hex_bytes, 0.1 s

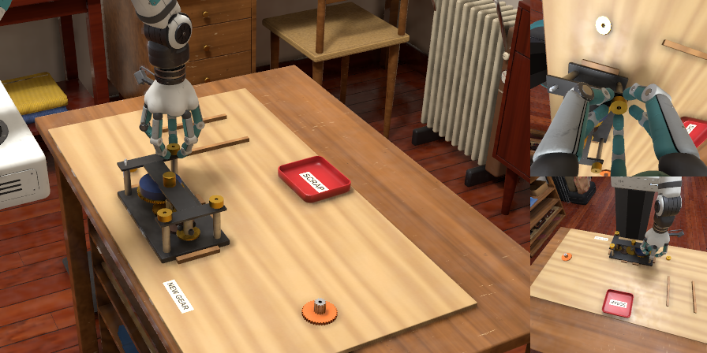R -172 881 1526, 0 100 -1, 98 0 -20, 34, tips 0 -25 146, 24 -8 147, 14 21 146, -15 20 146, -24 -7 146. Base. Camera 1748, 1 53 85, 100 -1 0

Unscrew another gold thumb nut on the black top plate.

8008008008097FEA8ECFF8008388037CD80D8007E77D980081E7D980283280B801800800800
